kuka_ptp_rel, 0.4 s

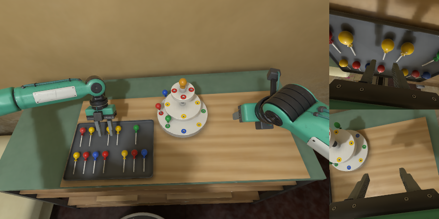R joints 121 57 -119 113 89 -60 36, 612 -277 243, 41 14 -90, 33 -94 0, 70. L joints 82 49 -98 96 114 -90 64, 491 241 59, -52 -19 -83, 33 -94 1, 38. Torso joints 607. Base. Camera 246 -153 763, 51 22 -83, 31 -95 -7

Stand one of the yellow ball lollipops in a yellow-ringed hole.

L: PTP_REL {A1 -2.31, A2 -0.86, A3 -0.51, A4 -1.48, A5 -1.61, A6 1.46, A7 -0.98}
L: GRIP(13.8)
